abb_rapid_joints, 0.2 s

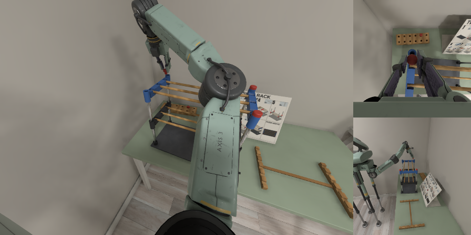R joints 2 120 -76 60 -96 100 57, 817 306 437, 50 1 -87, 1 -100 0, 23. Torso joints 605. Base. Camera 236 29 624, 72 26 -64, 34 -94 0
MoveAbsJ [2.2,119.5,-76.5,60.4,-96.2,100.3,57.2], vmax, fine, tool0;
g_MoveTo 23.5;
Set_torso [604.6];
Set_base [0.0,0.0,0.0];

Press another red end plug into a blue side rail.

MoveAbsJ [1.8,119.4,-76.7,59.5,-96.5,100.1,56.6], vmax, fine, tool0;
g_MoveTo 0.7;
Set_base [0.1,-0.1,0.0];
